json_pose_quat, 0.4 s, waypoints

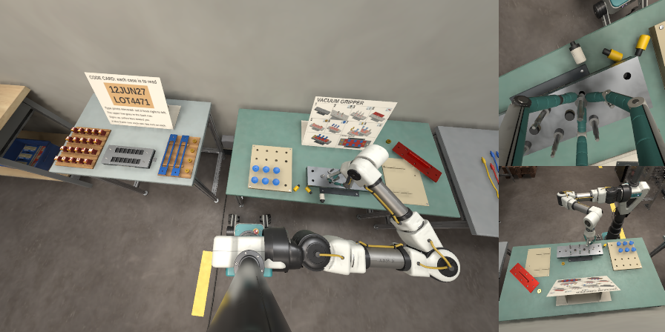R 348 -440 117, 0 0 -100, 86 52 0, 15, tips 0 -15 199, 11 6 199, -12 7 199. Base. Camera 100 -10 955, 36 1 -93, 1 -100 -1
{"arm": {"position": [0.348, -0.440, 0.117], "rotation": [0.000, -0.492, -0.871, 0.000], "gripper": 0.015, "thumb": [0.000, -0.015, 0.199], "index": [0.011, 0.006, 0.199], "middle": [-0.012, 0.007, 0.199]}, "base": [0.000, 0.000, 0.000]}

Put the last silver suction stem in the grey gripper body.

{"arm": {"position": [0.349, -0.440, 0.106], "rotation": [0.006, -0.492, -0.870, 0.009], "gripper": 0.000, "thumb": [0.000, -0.006, 0.196], "index": [-0.001, 0.000, 0.194], "middle": [0.000, 0.001, 0.194]}}
